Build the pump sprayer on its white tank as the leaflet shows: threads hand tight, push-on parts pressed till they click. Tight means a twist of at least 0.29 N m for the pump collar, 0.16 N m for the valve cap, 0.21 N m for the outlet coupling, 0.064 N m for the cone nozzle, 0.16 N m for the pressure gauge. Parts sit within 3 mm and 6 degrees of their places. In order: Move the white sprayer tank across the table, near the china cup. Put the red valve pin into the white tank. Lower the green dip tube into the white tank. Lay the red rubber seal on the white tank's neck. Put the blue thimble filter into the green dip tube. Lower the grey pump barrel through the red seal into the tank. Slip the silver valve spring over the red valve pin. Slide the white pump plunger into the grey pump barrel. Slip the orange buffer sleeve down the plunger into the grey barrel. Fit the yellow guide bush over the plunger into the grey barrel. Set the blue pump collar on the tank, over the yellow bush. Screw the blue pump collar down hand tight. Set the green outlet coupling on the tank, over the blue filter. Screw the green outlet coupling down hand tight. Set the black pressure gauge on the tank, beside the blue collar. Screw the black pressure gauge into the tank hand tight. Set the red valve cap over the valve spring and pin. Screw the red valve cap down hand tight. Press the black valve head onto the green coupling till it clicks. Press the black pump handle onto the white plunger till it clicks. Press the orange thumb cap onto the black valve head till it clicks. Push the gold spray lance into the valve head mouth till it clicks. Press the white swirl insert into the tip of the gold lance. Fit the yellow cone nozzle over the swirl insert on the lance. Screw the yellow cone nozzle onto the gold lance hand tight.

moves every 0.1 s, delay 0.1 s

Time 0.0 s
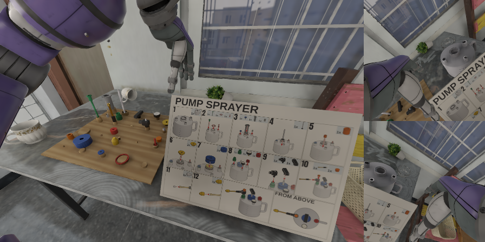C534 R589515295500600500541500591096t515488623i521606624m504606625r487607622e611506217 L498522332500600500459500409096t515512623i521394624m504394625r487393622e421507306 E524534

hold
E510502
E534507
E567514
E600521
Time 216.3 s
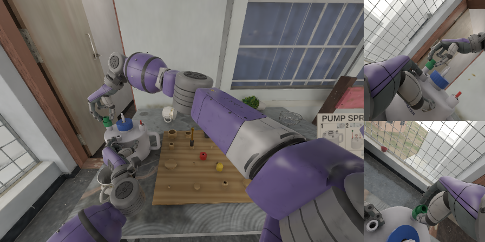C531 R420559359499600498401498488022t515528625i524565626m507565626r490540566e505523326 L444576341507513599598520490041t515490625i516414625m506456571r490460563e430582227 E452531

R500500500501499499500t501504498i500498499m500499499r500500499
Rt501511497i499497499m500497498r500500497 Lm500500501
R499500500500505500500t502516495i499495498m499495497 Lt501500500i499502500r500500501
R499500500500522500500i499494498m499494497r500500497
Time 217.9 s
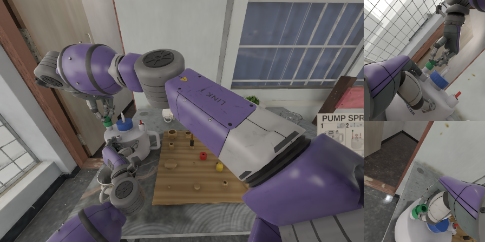C531 R420559359500600500527500596014t514532624i524561625m505561624r490542556e486513312 L444576342507513599597520490042t515492625i516413625m506456574r490460566e430581228 E452531

Rt503512497i498494498m501495499r500501500 Li497504500
Li497505500
Rt502507498i499496499m500497499
R500500499500501499500t500501500i500499500m499499499r500499500
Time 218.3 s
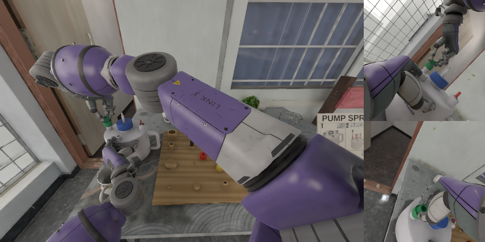C531 R420559359500600500528500596015t514532624i523561625m506562625r490543556e486513312 L444576341507513599597520490042t515492625i515414626m506456574r490460566e430581228 E452531

Rt500499500i501500500m499500499
R500500500500500500500t500499500i500501500m500501500 Li497505499
Rt500498500i500502500m500502500
Rt500498500i500503500m500502500
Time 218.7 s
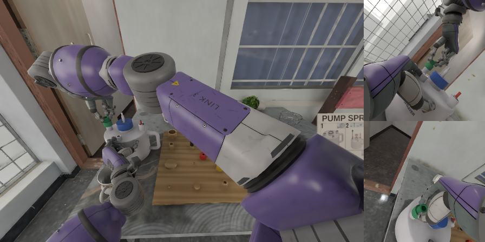C531 R420559359500600500529500596018t514530624i524562625m506563625r490542556e485513311 L444576341507513599597520490042t515492625i515414625m506456574r490460566e430581228 E452531

R500500501500493500500t500497499i500504499m500503499 Li498506500
R500500501499474500500t500497500i500503500m500502500r500499502e529488520
R500500501499458500500t501498500i500503500m500502500r500499505
R501501500499451500500m500502501r500499507
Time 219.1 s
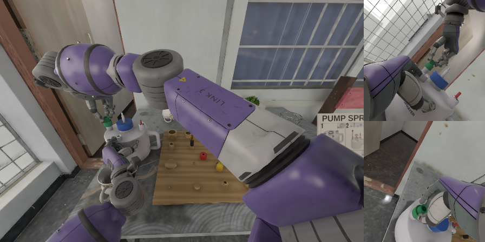C531 R420559359501600500503500600024t514527624i524567625m506566625r490541557e496510318 L444576342507513599597520490042t515492625i515414625m506456574r490460566e430581228 E452531

R500501500499446501500t501499500r500499506e546503526
R500500500499445501500m501501500r500499505
R500499500500446501500m501501500
R500500501500450501500
